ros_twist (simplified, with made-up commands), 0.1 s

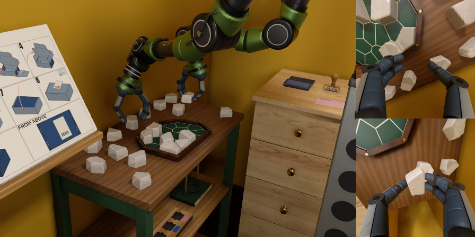R 524 -205 89, 23 0 -97, 97 -4 23, 31, tips 0 -24 145, 12 25 147, -12 24 147. L 595 70 79, -13 0 -99, 61 79 -8, 49, tips 0 33 145, 12 -32 147, -12 -33 147. Base. Camera -119 1072 641, 43 -80 -42, -87 -49 4

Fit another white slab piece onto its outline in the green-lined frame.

right_twist: {linear: {x: -0.043, y: 0.153, z: 0.003}, angular: {x: 0.14, y: 0.16, z: -1.71}}
right_gripper: {position: 0.016}
right_thumb: {thumb_x: 0.000, thumb_y: 0.000, thumb_z: 0.000}
right_index: {index_x: 0.000, index_y: 0.000, index_z: 0.000}
right_middle: {middle_x: 0.000, middle_y: 0.000, middle_z: 0.000}
left_twist: {linear: {x: 0.000, y: 0.000, z: 0.000}, angular: {x: 0.00, y: 0.00, z: 0.00}}
left_gripper: {position: 0.049}
left_thumb: {thumb_x: 0.000, thumb_y: 0.000, thumb_z: 0.000}
left_index: {index_x: 0.000, index_y: 0.000, index_z: 0.000}
left_middle: {middle_x: 0.000, middle_y: 0.000, middle_z: 0.000}
cmd_vel: {linear: {x: 0.000, y: 0.000}, angular: {z: 0.00}}
